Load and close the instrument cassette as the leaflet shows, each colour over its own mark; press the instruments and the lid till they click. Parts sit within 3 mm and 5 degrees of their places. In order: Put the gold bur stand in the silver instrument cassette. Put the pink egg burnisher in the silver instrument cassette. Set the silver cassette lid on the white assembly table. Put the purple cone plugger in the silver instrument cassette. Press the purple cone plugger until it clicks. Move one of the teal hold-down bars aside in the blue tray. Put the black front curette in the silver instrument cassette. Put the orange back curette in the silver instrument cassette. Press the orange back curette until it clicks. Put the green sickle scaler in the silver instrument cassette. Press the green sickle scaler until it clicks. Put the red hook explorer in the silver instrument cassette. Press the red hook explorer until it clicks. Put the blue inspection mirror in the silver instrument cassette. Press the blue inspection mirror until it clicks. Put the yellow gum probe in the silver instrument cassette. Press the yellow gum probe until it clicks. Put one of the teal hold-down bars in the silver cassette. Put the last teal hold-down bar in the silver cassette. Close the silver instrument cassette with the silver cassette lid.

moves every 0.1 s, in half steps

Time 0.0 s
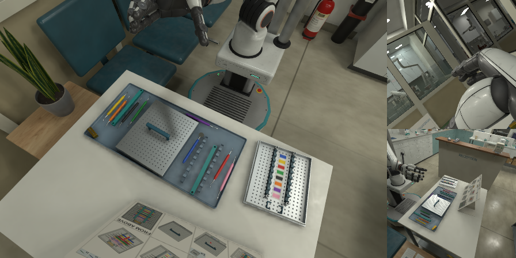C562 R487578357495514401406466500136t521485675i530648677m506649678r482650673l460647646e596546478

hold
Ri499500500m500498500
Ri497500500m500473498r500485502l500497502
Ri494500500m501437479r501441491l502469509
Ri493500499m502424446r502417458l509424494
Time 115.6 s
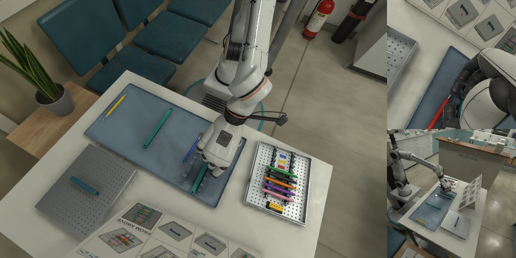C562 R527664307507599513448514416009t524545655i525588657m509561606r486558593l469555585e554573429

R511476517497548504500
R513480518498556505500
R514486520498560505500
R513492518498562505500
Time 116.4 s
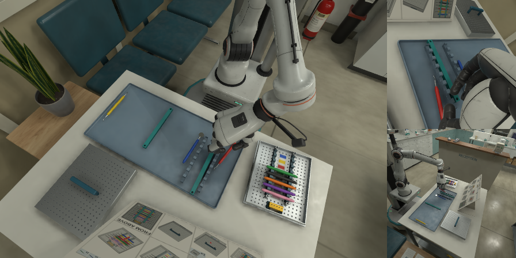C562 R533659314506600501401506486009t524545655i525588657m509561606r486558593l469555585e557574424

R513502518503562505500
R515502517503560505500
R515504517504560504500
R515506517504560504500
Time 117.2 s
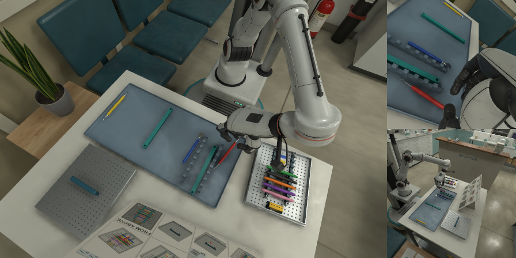C562 R538661320500600501421499562009t524545655i525588657m509561606r486558593l469555585e559580405

hold
R500500504502504499500
hold
hold
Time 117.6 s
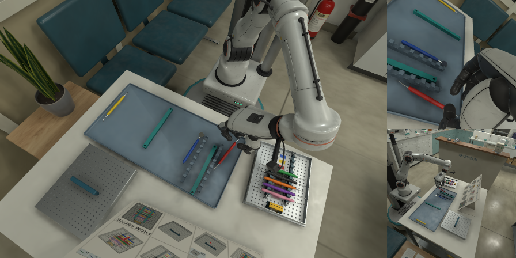C562 R539661320500600502425499566009t524545655i525588657m509561606r486558593l469555585e559581403

R496506497500506500500t500503500i500497500
R494514492498514501500t500501500i500498499
R494528492498514501500t500504499i500496498m500500497r500500498l501501498
R496538496499510498500t500503500i500497500m500501500r500500501l501500500
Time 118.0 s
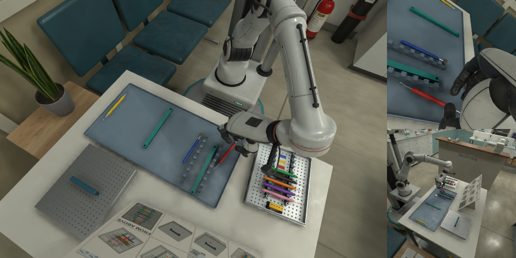C562 R538664319499600501430499571005t524547654i525586656m509561605r486558593l470555584e559582400

R497538499t500501499i500498499m500501500r499500500l501500500
R499530503t500500501i500499501m500500502r500500501l500500501
R499516503t500500499i500498500m500500501
Rt501503499i501496499m500500497r500500497l500501498
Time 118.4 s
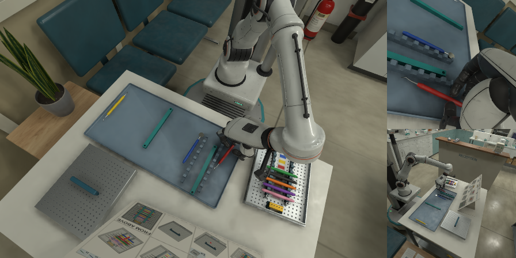C562 R538671318500600501431499573002t524549654i525584657m509561605r486557593l470555584e559583398

Rt500500501i500499500m500501500r500500501l501500500
Ri500501500m500500501l500500501
Rt500501502i500498501
Rt500504501i501495500
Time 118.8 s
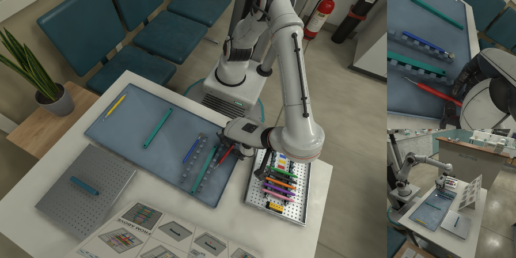C562 R538671318500600501431500572000t525551655i526582657m509562605r486557594l469556585e559583398

hold
Rt499505500i500495500
Ri500498500
Rt500500499i500498499r500500499
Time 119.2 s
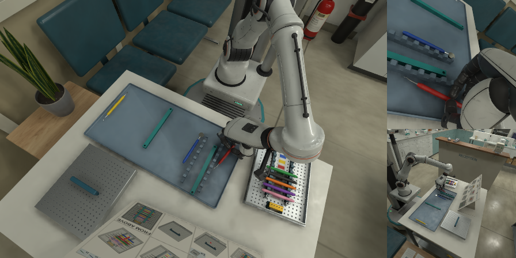C562 R537671318500600501431500572000t524555655i526579658m509562605r486557594l469556585e559583398

Rt501502498i501496497m500500498r500500497l501500498
Rm500500496r500500496l501500496
R499496503t501504498i501495497m500500495r500500496
R499482503i500495498m500500495r500500496l501501496
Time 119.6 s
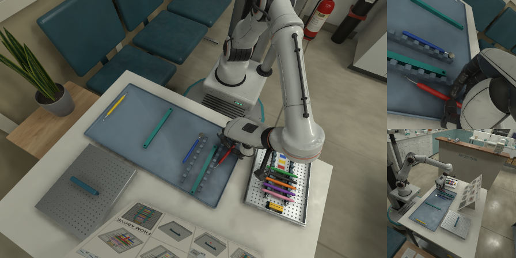C562 R538671318500600501431499572000t525554654i526578657m509562600r486557590l470556581e559583398

R501466502t500503499i500496499m500500495r500500496l501501496
R504454500500492500500m500500496r500500496
R512452496501480502500i501496498m500500496r499501496l500501497
R524460495502464504500t500505498m500500496r499501496l500501497
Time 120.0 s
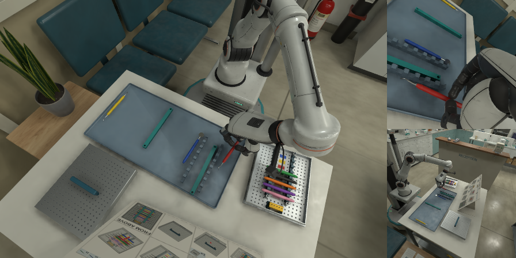C562 R539661317500600501424499565000t525554655i526578657m509562595r486558584l470557576e559582401

R536474491502448504500i501495497m500500496l500501497
R541484488502440504500t501506497i501494496m500501497r500501497l500501497
R541486488500440504500t501507497i501493496m500501497
R541490488500438504500m500502498r500502498l500501498
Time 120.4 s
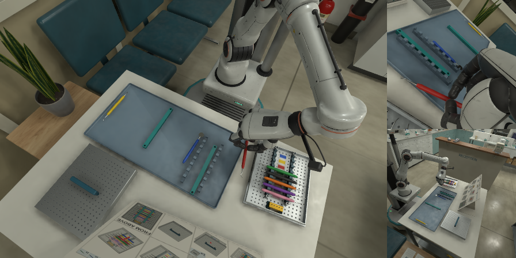C562 R548658315496600503403495526000t525554655i526578657m509563590r486559581l469559573e563579408

R543494487499438503500
R543496487497436504500m500501499r499502499
R543496487497436504500r499502499
R543498487496438502500
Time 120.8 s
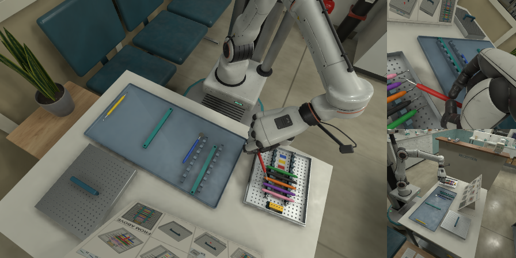C562 R557658311492600500403492477000t525554655i526578657m509564589r485561580l469559572e563575419

R542498486496438502500
R540498486495438503500
R541500488494436501500
R541504488496438500500
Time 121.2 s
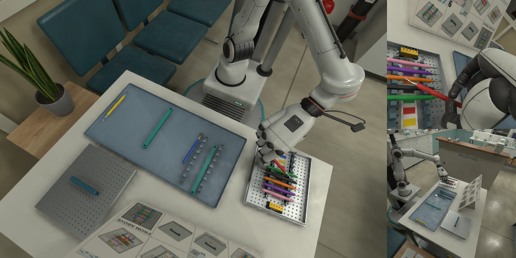C562 R567658307491599495424490436000t525554655i526578657m509564589r485561580l469559572e561573429

R540506486496440500500
R535508489495446498500
R529508492495454498500
R520506495495466498500
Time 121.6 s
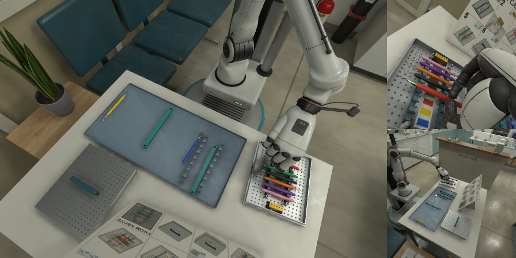C562 R574661305492599490453488412000t525554655i526578657m509564589r485561580l469559572e558572436

R513504495496478497500
R505502497496490497500
hold
Rt500506497i501494496
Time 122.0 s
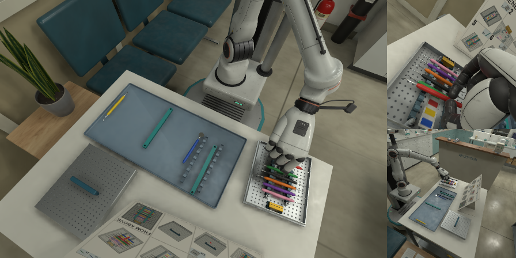C562 R576661304494599488460487410000t525554655i526578657m509564589r485561580l469559572e557572438

R497498504499500498500t500504498i501496497
Rt500503499i501497498m500499501r500500501l501500501
R498498501m500499502r500499501l501499502
R497502499502504495500m500499503r500499502
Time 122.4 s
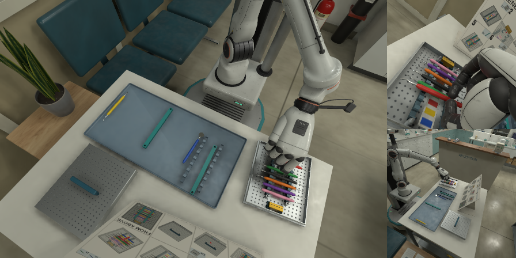C562 R576661304495599488459487410000t525554655i526578657m510563590r486560581l469559573e557572438

R496508500504506489500
R494518501505506488500
R494524501504506489500
R496524500
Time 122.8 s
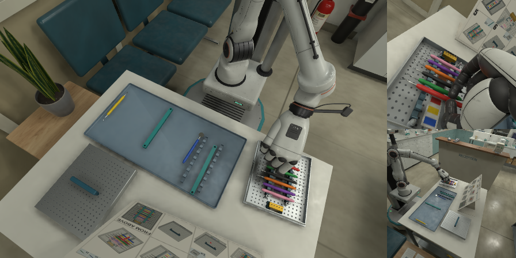C562 R575666304502600491454493411000t525554655i526578657m509563592r486560582l469558574e558572436

R498516501
R499508503
hold
hold
Rt500501499i500498499
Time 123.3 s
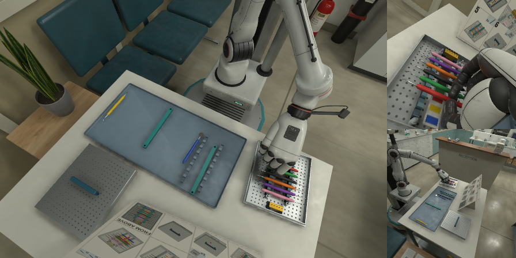C562 R575667304502600491454493411000t525554655i526578657m509563592r486560582l469558574e558572436

Rt500499500i500499500
Ri500501500
Rt500498500i500502500
Rt500497500i500503500
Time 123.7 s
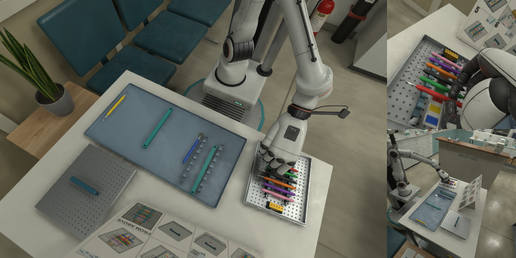C562 R575667304502600491454493411000t524553655i526579657m509563592r486560582l469558574e558572436

Rt500497500i500504500
Rt500497500i499505500
Rt500497500
Ri499504501
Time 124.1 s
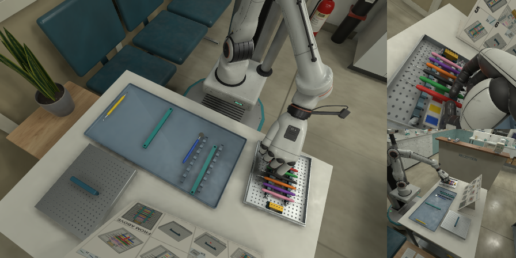C562 R575667304502600491454493411001t525550654i526583656m509563592r486560582l469558574e558572436

hold
R500494500t499498501
R499484498500498500500i500501501
R505480488499494503500t499499500m500500502r500499502l500499502
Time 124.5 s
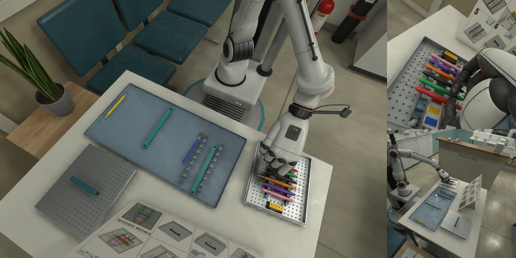C562 R575665303502600491455493411005t524548655i525586657m509563592r486560582l469558574e558572436

R513484478496488509500t500501500i500499500m500499507
R518498473496486511500m499500508r501499503l501496505
R512506478496488509500t500501500m499500508r501499503l501497505
R505514488m500499505r500496506l502498504
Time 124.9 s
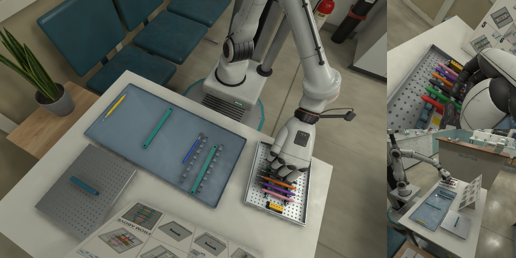C562 R578666298495599489464488407003t524549655i525585657m509562602r487558586l469554580e559572432

R502518499498498501500m500500503l501500503
R501520502m500500503r500498504l501500502
R498526501r500501502l500500502
R496528502r500501502l500501502
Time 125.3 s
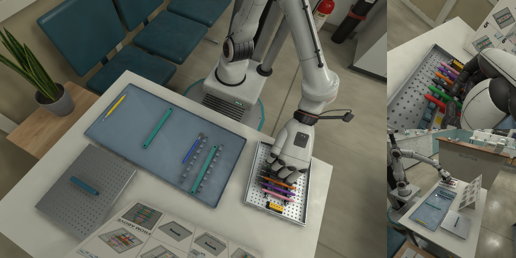C562 R579667298496599488465487407001t523551651i525585657m509562605r486556591l470554583e559572431

hold
Rt502497505r500501502l500501501
hold
Rt502496506
R497516499t502495507
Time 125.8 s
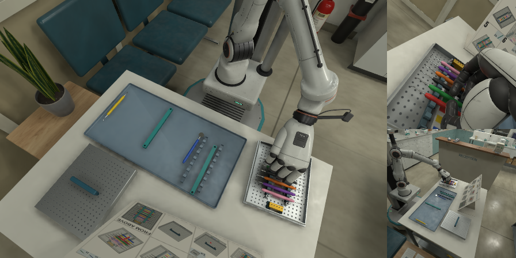C562 R579667298496599488465488407000t524552651i525585657m509562605r486557594l470555584e559573431

R498504501t502495508
R499492503t502494508
R499482503t502494506
R487470506t501494504
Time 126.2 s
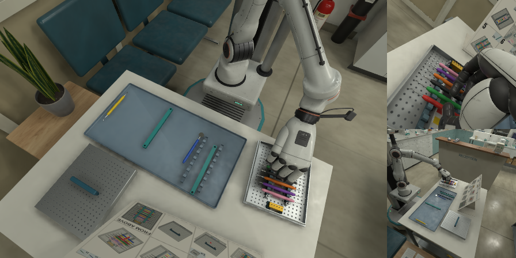C562 R578665298496599489464488407005t526546659i525585657m509562605r486557594l470555584e559573432

R465458511500502500500t500499499
R435458517502504499500t499503496
R408470522505504497500
R394480524505504497500t499502497
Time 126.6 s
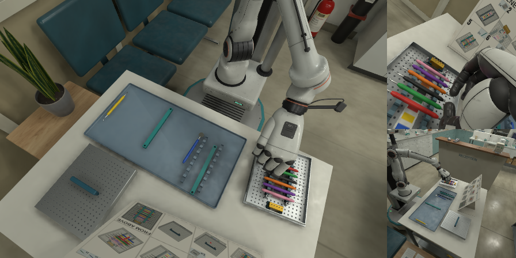C562 R563657302497600491462490408003t525549656i525585657m509562605r486557594l470555584e557572439

R386488526505506497500t499501499
R386496528505506497500
R384498527506506499500l500500501
R384498527506508499500
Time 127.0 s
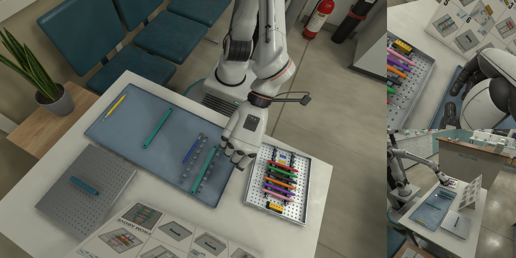C562 R538656308499600495458495409003t524549655i525585657m509562605r486557594l469555585e556572444

R384500527504508500500
R388504527504506500500
R388506527507506501500l501500500
R398510524507506501500
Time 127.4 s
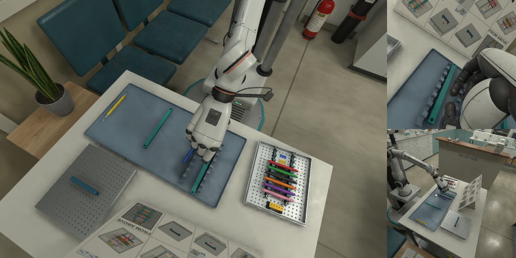C562 R514657314501600499454500411003t524549655i525585657m509562605r486557594l470555585e556572443

R414514521
R435516517503504501500
R454516512
R476510505501502502500
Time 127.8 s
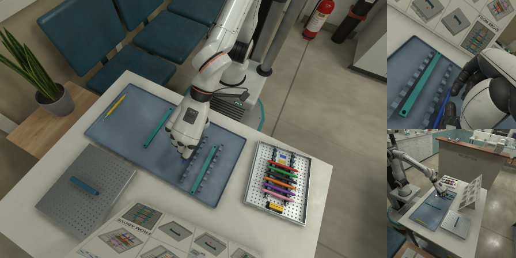C562 R502661317502600501452502412003t524549655i525585657m509562605r486557594l470555585e555572439

R490506503
R498500501
hold
hold
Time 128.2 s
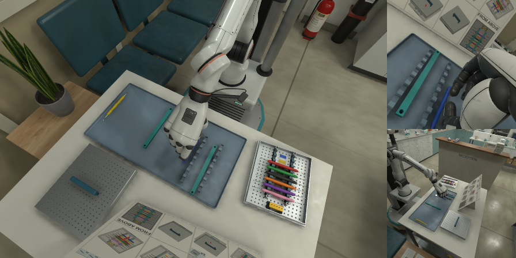C562 R501661317501600501452502412003t524549655i525585657m509562605r486557594l470555585e555572439

hold
hold
hold
R501500502
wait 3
R504506498
R509516496
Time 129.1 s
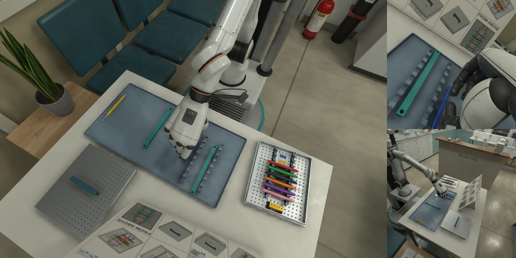C562 R501662317501600501452501412003t524549655i525585657m509562605r486557594l470555585e555572439

R509526496
R507530496
R504528498
R501522502
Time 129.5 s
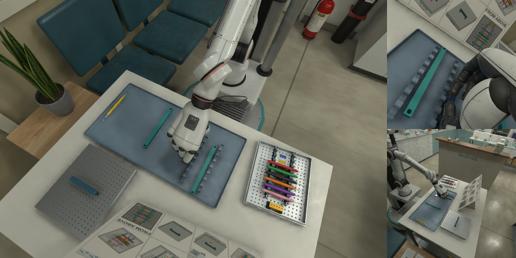C562 R503668316501600502452502412003t524549655i525585657m509562605r486557594l470555585e554572437

R501512502
R501504502
hold
Ri500499500
Ri500499499
R498500501
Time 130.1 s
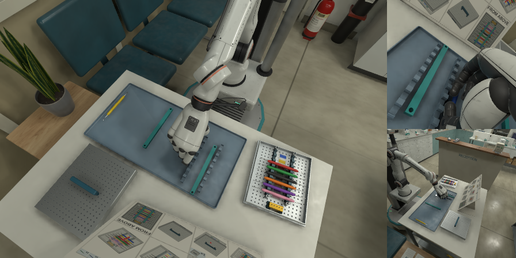C562 R503670316501600501452501412002t524549655i525585657m509562605r486557594l470555585e554572436

R494502505i500499499
R485502510
R478502513
R471502517
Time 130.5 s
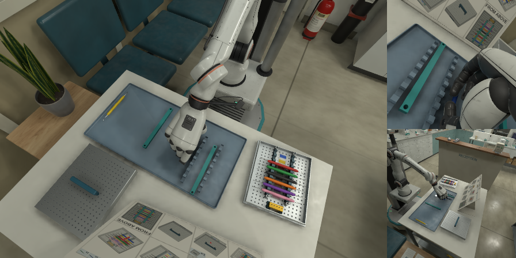C562 R500670317501600501452501412002t525550654i526584656m509562605r486557594l470555585e554572436

R469502518
R469502518
R472502516501500502500
R481502512
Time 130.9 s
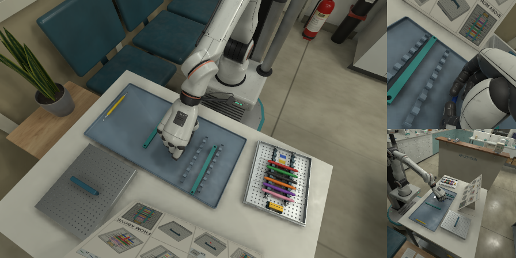C562 R494670321501600501452502412002t525550654i526584656m509562605r486557594l470555585e553572437

R492502506
R501500502t500499501
R504494500
R502482499t500498501
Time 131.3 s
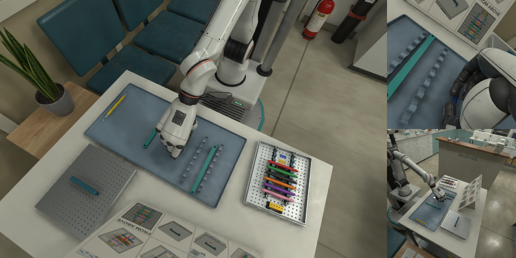C562 R493670321500600502452502412002t525549655i526584656m509562605r486557594l470555585e553572437

R500470500500502500500t500499500
R499468503498516501500t500500499
R500472504498530501500
R500478504499538503500t500501500
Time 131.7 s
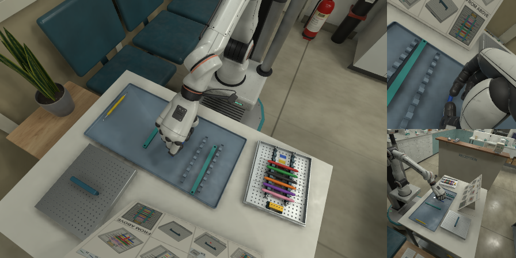C562 R493664321500600501442501418003t525549654i526584656m509562605r486557594l470555585e555572439

R498482505498544505500
R498486505498550505500
R498488505498556505500
R497492504498558505500
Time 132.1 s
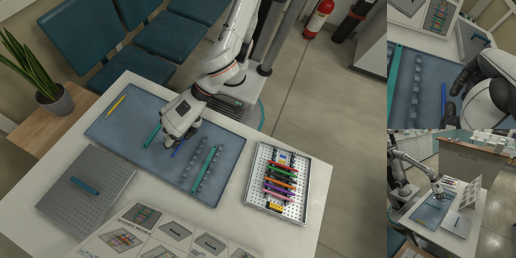C562 R493661322498600499417498445002t525550655i526584656m509562605r486557594l470555585e555572439

R497496504499560507500
R497500504501560506500
R497500504501560506500
R499502503503560505500
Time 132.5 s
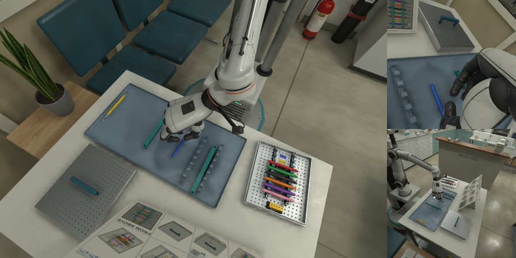C562 R492660323493600499401493487002t525550655i526584656m509562605r486557594l470555585e553573430

R499502503503560505500
R499504503504558504500
R499502503504558504500
R499504503504554504500
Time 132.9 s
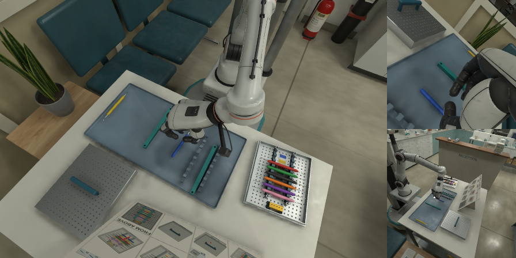C562 R492660324490599504405489530002t525550655i526584656m509562605r486557594l470555585e551576415

R499504503504546504500
R499502503504536503500
R499502503503526501500
R499502503502516499500
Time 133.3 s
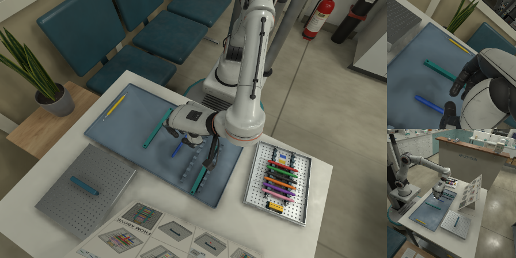C562 R491661324489599508418486555002t525550655i526584656m509562605r486557594l470555585e549580404

R499500503502506499500
R501498502
hold
hold
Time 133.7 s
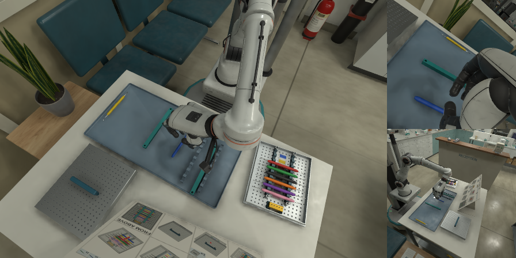C562 R491661324489599510419486557002t525550655i526584656m509562605r486557594l470555585e548581403

R500510500497500495500
R504520498494498492500
R502530499494498492500
R502536499
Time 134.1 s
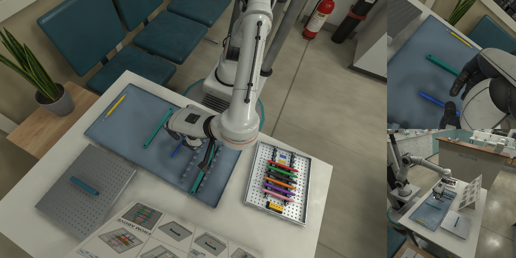C562 R492665323494600507418491557002t525550655i526584656m509562605r486557594l470555585e548581403

R500534500
R501528502
R499514503
hold
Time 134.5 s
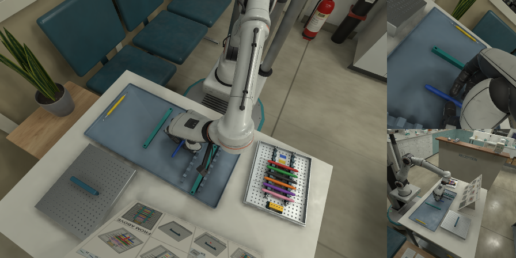C562 R492671323494600506418492557002t524550655i526584656m509562605r486557594l470555585e548582402

hold
hold
Rt500505500i500496500
hold
Ri501495500
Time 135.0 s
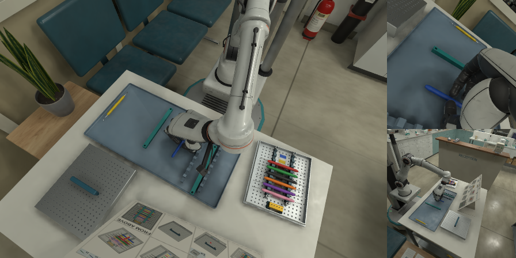C562 R492671323494600506418492557000t524553655i526582657m509562605r486557594l470555585e548582402

Rt500503500i501495500
Rt500503500i501495500
Rt500500499i500499499
Rt500503497i500497497m500500498r499500498l500500498
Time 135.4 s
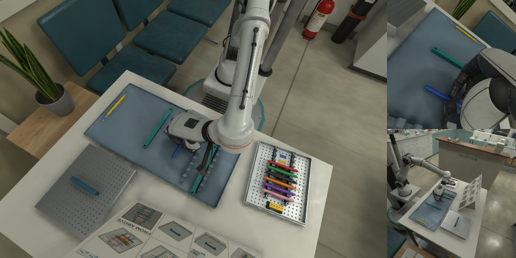C562 R492671323494600506418492557000t524555655i526579657m509562605r486557594l470555585e548582402

Rt501505496i501494496m500500495r500500496l501500496
R499490503t501506497r500500496
R499476503t501507497i501493497m500500495r500500496l501501496
R512456501498494501500m500500496r500500496l501501496
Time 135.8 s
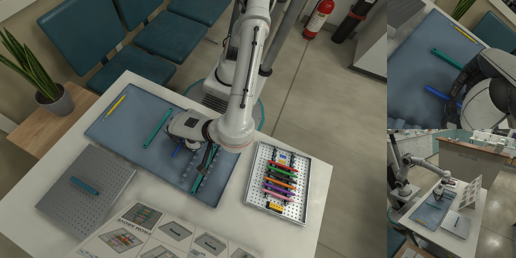C562 R492669323494600506418492557000t525555654i526579656m509562600r486557589l470556581e548581402

R531440500499484503500m500500496r500500496
R557436498501470511500m500500496r500501496l500501497
R582446494503456519500m500500496r499501496l500501497
R599462493505448527500m500500496r499501496l500501497
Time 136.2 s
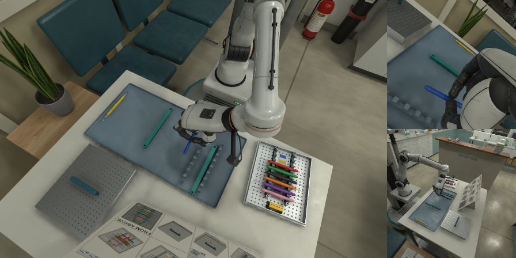C562 R503657322486599504409485538000t525555654i526579657m509562594r486557584l470557576e554577412

R601478492505448533500m500500496l500501497
R599490493504448534500m500501497r500502498
R600496494503448532500m500502498r500502498l500501498
R600500494505446524500
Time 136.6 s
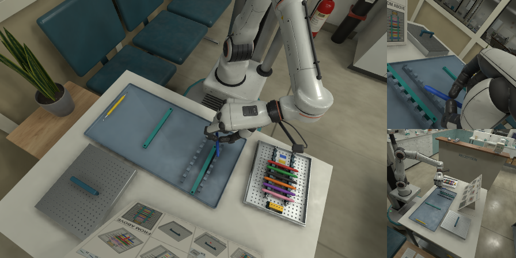C562 R524653319460592497408460500000t525555654i526579657m509563590r486559581l469559573e560574423

R604500493509442513500m500501499r499502499
R606500492511440499500
R598500491515442486500
R591500490519446475500
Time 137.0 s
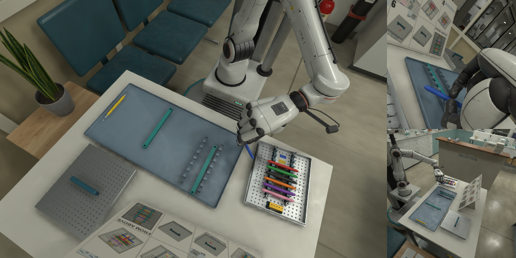C562 R547653317461591487419459458000t525555654i526579657m509564589r485560580l469559572e560572433

R589500489523448466500
R586502488524450463500
R583508487522450464500
R581512488518452469500
